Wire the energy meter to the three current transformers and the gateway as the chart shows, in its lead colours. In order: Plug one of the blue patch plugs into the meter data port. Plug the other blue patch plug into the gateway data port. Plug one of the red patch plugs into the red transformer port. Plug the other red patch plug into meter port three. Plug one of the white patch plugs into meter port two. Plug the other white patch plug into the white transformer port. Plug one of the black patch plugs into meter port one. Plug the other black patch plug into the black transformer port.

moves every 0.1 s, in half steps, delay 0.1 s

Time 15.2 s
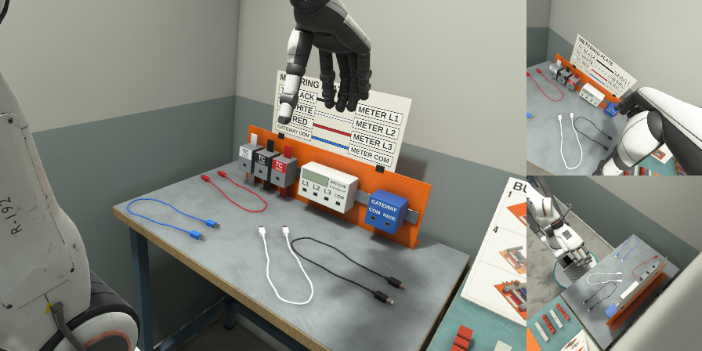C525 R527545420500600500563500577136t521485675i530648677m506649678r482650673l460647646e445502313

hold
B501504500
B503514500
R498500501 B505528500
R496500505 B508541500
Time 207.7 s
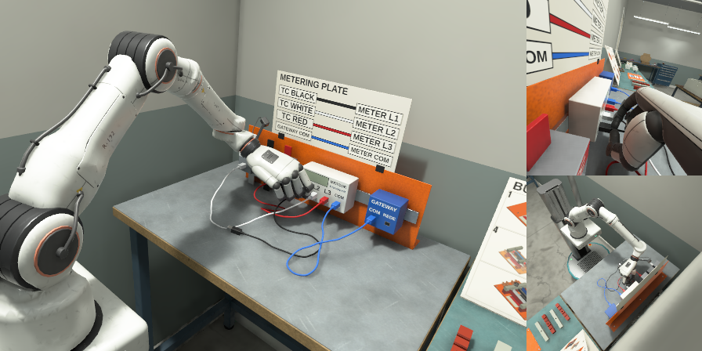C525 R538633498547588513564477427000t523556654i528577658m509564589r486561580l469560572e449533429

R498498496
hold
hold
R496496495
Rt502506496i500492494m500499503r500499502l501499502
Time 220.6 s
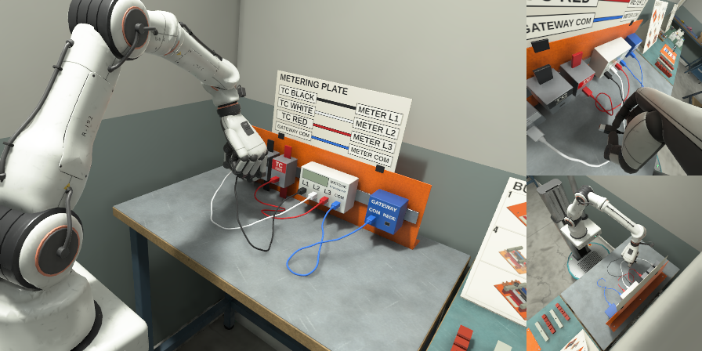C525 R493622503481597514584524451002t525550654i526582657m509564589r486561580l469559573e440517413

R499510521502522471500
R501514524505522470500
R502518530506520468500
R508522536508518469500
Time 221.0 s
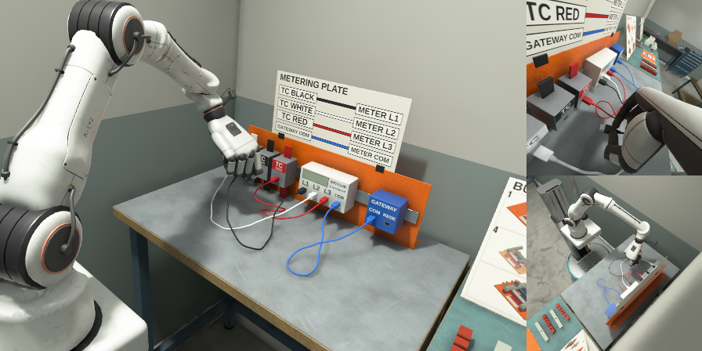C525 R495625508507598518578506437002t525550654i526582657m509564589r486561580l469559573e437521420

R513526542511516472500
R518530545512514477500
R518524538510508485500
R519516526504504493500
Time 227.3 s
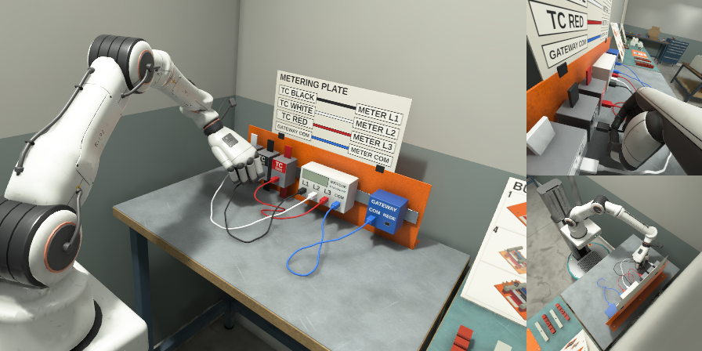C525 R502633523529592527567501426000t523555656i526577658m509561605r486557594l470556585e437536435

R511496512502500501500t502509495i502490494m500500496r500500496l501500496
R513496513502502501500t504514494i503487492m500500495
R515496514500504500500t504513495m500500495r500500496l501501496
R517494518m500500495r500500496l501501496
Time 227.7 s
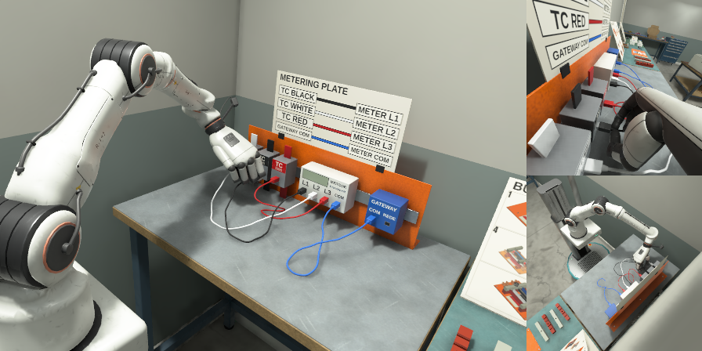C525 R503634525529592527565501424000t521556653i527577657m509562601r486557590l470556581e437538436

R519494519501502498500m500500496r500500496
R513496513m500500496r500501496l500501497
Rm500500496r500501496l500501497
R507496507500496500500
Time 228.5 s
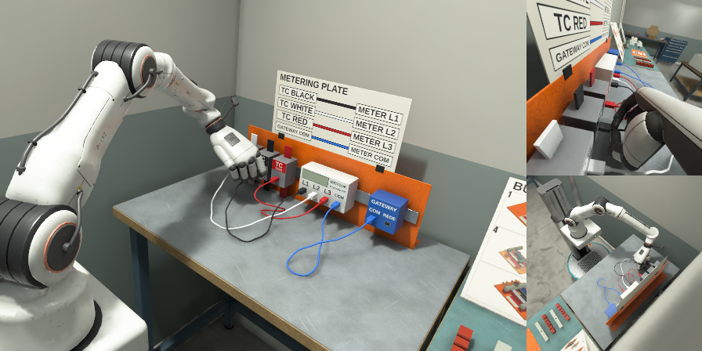C525 R503633526529592527566501425000t521557653i528577658m509562591r486558581l469558574e438539436

hold
hold
R501498496500498500500m500501499r499502499
R499498494
Rt504509496i500488493
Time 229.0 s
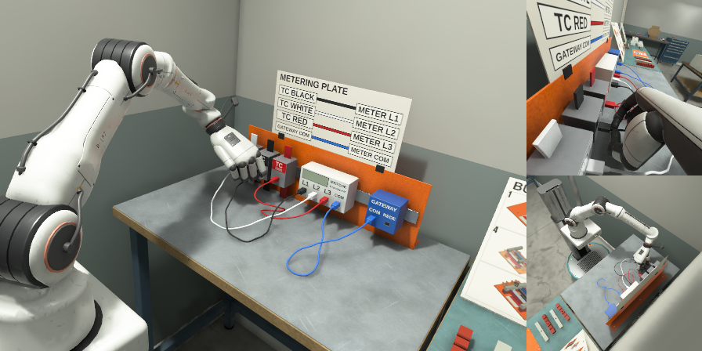C525 R503633525529592527567501425000t521557654i528577658m509564589r486560579l469559572e437538436

Rt504506498i500492496
Rt504507497i501491495
Rt504508496i502489494
Rt503507497i501490495
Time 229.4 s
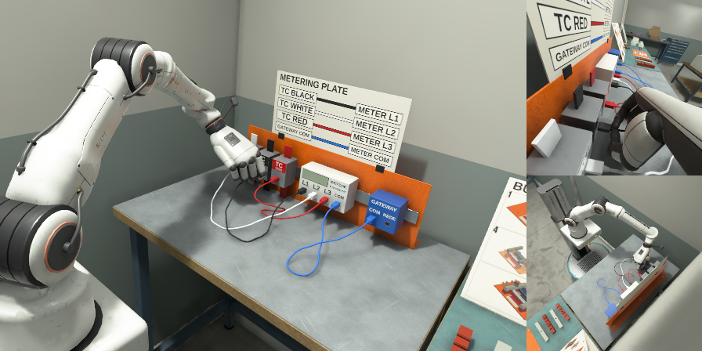C525 R503633525529592527567501426000t522556654i526576658m509564589r485561579l469559572e437537435

Rt504509496i502489494
Rt504510496
R498498496t503509496i502490494m500500501l500500501
R498496496t502499499i500501497m500498505r500499502l501498503
Rt501484503i497517500m500497510r500497509l501497507
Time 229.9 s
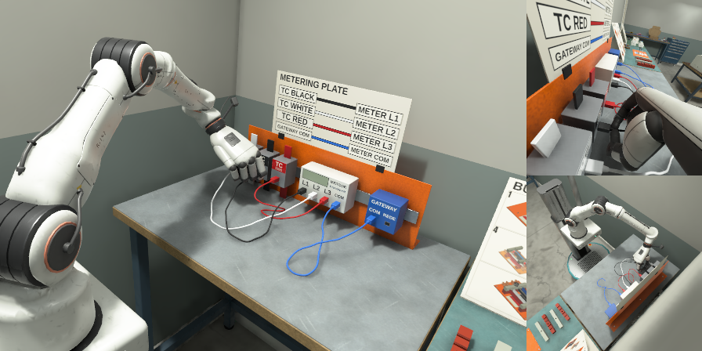C525 R503633525529592527567501426000t522556654i527576658m509564589r485561579l468559572e437537435

R497494493t501476503i497525501m500499508r500497508l501498507
R497492493t499478503i496523502m500500511r500498511l501499505
R497490493i498512500m500500508
R495484492t499494500i499503500r500499504l500500502
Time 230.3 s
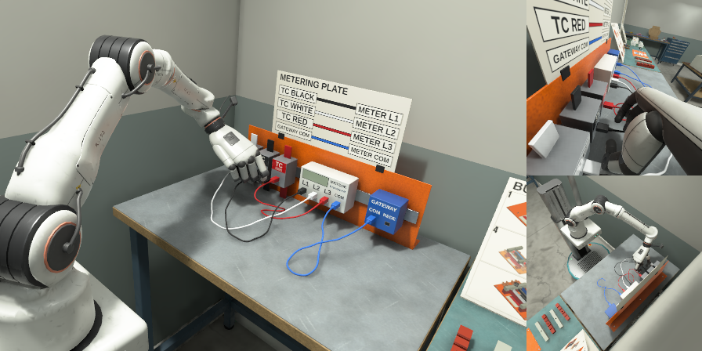C525 R503632524529592527567501426026t523534657i523601659m509562602r486557590l469557580e437536435

R492476487t500497500r500500502l500500502
R487466480t500499500l500500502
R477452469t500501500l501500502
R468440458499500502500t500501500l501500502
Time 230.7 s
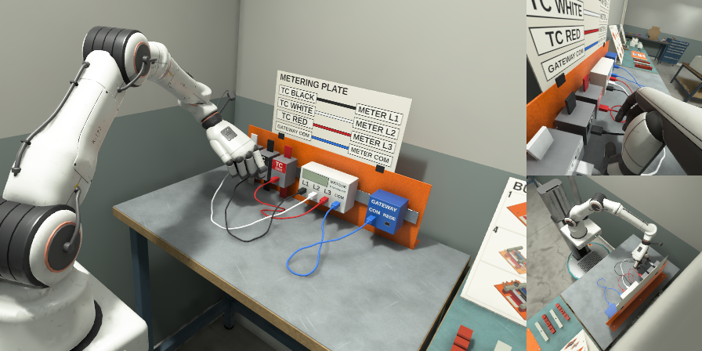C525 R500627521529592528567501426031t523530657i523602658m509562605r486557594l469556582e436532432

R459436445496498502500
R452436435l501499501
R448442433496500502500l501499501
R450448434496500502500
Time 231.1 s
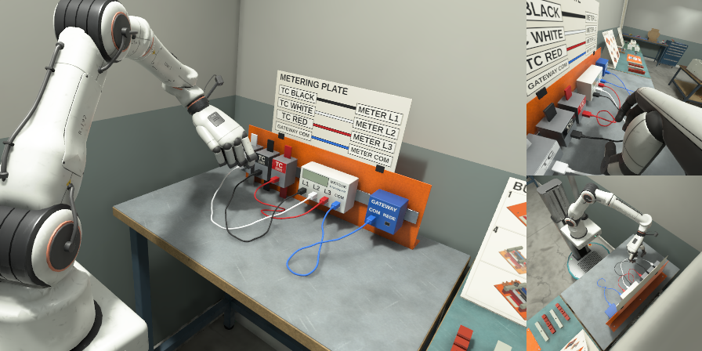C525 R490613509528592527568501427030t523530657i523602658m509562605r486557594l470556584e431520420

R459460445l500500501
R471472460
R487488480
R497496493
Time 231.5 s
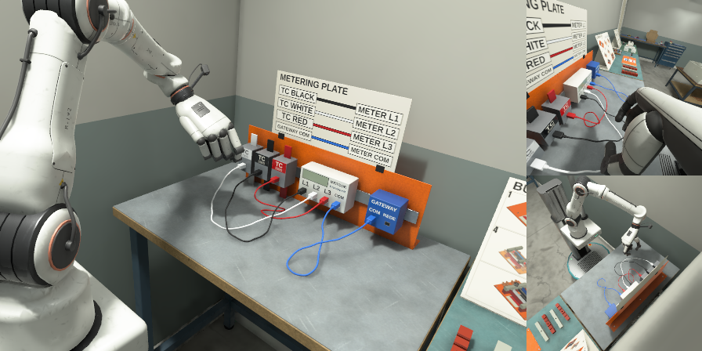C525 R483605499527593526568501427030t522530657i523602658m509562605r486557594l470556585e427512408

R501500498
hold
hold
hold
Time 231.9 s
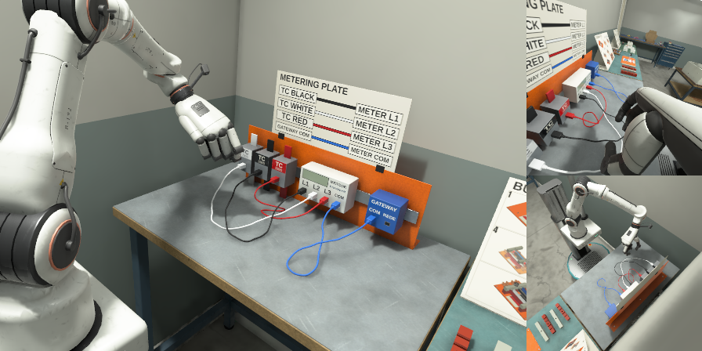C525 R482606499527593525568500427030t522530657i523602658m509562605r486557594l469556585e427511408

hold
hold
hold
hold
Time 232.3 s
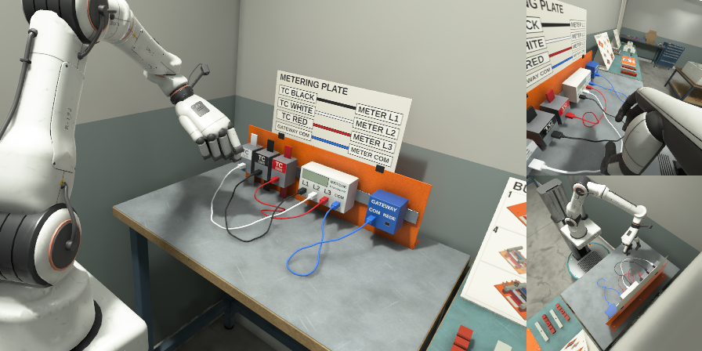C525 R482606499527593525568500427030t522530657i523602658m509562605r486557594l470556585e427512408

hold
hold
hold
hold
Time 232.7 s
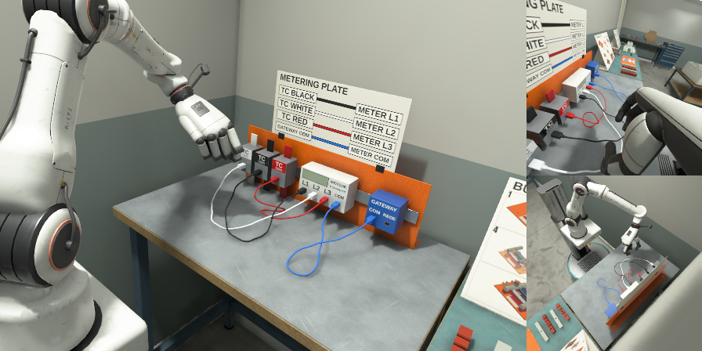C525 R482606499527593525568500427030t522530657i523602658m509562605r486557594l470556585e427512408

done
